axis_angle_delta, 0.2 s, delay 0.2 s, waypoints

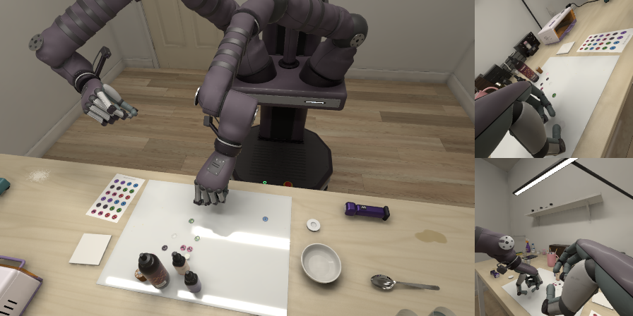R 582 -372 943, 11 80 -59, 84 24 49, 11, tips 16 23 121, 16 62 123, 6 35 80, -9 32 70, -22 32 62. L 669 -166 764, 0 1 -100, -89 46 1, 5, tips 16 -26 122, 16 -58 122, 7 -35 79, -9 -32 70, -22 -32 63. Camera 1041 -12 1338, -66 -15 -73, -18 98 -4

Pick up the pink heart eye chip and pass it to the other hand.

right position: 0.0 -0.1 0.0; thumb: 0.0 0.0 0.0; index: -0.1 -0.1 0.0; middle: 0.0 0.0 -0.1; ring: 0.0 0.0 0.0; little: 0.0 0.0 -0.1
left position: 0.2 0.0 -0.8; rotation: -0.25 0.70 0.67 0.2; thumb: 0.0 0.0 0.0; index: 0.0 0.0 0.1; middle: 0.1 -0.1 0.1; ring: -0.1 0.0 0.0; little: 0.0 0.0 0.0
